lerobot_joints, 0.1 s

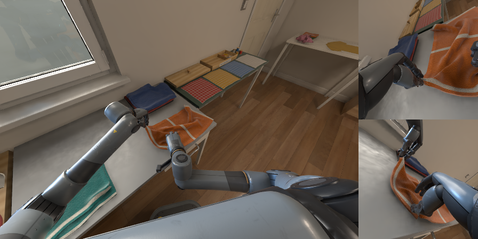R joints 11 38 -70 118 -39 -73 86, 446 -37 790, 41 1 -91, 91 1 41, 34, tips 17 21 123, 26 72 125, 6 72 124, -15 72 121. L joints 24 34 -38 112 28 -72 26, 565 86 841, 0 0 -100, -89 45 0, 0, tips 15 -38 125, 24 -55 126, 6 -55 125, -13 -48 121. Torso joints 621. Base. Head -12 50. Camera 125 -16 1371, 63 -13 -77, -21 -98 0
{"right_j1.pos": 11.1, "right_j2.pos": 37.6, "right_j3.pos": -69.5, "right_j4.pos": 117.9, "right_j5.pos": -38.5, "right_j6.pos": -72.8, "right_j7.pos": 86.1, "right_grip.pos": 35, "right_thumb_x.pos": 16.8, "right_thumb_y.pos": 21.4, "right_thumb_z.pos": 123.4, "right_index_x.pos": 25.8, "right_index_y.pos": 72.0, "right_index_z.pos": 124.8, "right_middle_x.pos": 5.6, "right_middle_y.pos": 72.0, "right_middle_z.pos": 124.1, "right_ring_x.pos": -14.8, "right_ring_y.pos": 72.0, "right_ring_z.pos": 121.3, "left_j1.pos": 24.1, "left_j2.pos": 34.4, "left_j3.pos": -37.6, "left_j4.pos": 112.5, "left_j5.pos": 27.9, "left_j6.pos": -71.9, "left_j7.pos": 25.7, "left_grip.pos": 0, "left_thumb_x.pos": 15.4, "left_thumb_y.pos": -38.1, "left_thumb_z.pos": 125.0, "left_index_x.pos": 24.1, "left_index_y.pos": -54.8, "left_index_z.pos": 126.1, "left_middle_x.pos": 5.6, "left_middle_y.pos": -54.9, "left_middle_z.pos": 125.2, "left_ring_x.pos": -12.6, "left_ring_y.pos": -47.7, "left_ring_z.pos": 121.2, "t1.pos": 621.0, "forward.pos": 0.0, "left.pos": 0.0, "turn_left.pos": 0.0, "pan.pos": -12.0, "tilt.pos": 50.1}

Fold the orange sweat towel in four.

{"right_j1.pos": 11.1, "right_j2.pos": 37.5, "right_j3.pos": -69.6, "right_j4.pos": 117.4, "right_j5.pos": -38.7, "right_j6.pos": -72.5, "right_j7.pos": 86.4, "right_grip.pos": 36, "right_thumb_x.pos": 16.9, "right_thumb_y.pos": 21.4, "right_thumb_z.pos": 123.4, "right_index_x.pos": 25.8, "right_index_y.pos": 71.9, "right_index_z.pos": 124.8, "right_middle_x.pos": 5.6, "right_middle_y.pos": 72.0, "right_middle_z.pos": 124.1, "right_ring_x.pos": -14.8, "right_ring_y.pos": 72.0, "right_ring_z.pos": 121.3, "left_j1.pos": 24.1, "left_j2.pos": 34.4, "left_j3.pos": -37.6, "left_j4.pos": 112.4, "left_j5.pos": 27.9, "left_j6.pos": -71.9, "left_j7.pos": 25.7, "left_grip.pos": 0, "left_thumb_x.pos": 19.0, "left_thumb_y.pos": -64.1, "left_thumb_z.pos": 115.2, "left_index_x.pos": 23.3, "left_index_y.pos": -39.1, "left_index_z.pos": 120.1, "left_middle_x.pos": 5.6, "left_middle_y.pos": -47.6, "left_middle_z.pos": 121.7, "left_ring_x.pos": -13.1, "left_ring_y.pos": -48.1, "left_ring_z.pos": 121.1, "t1.pos": 620.9, "forward.pos": 0.1, "left.pos": 0.0, "turn_left.pos": 0.0, "pan.pos": -11.9, "tilt.pos": 50.0}
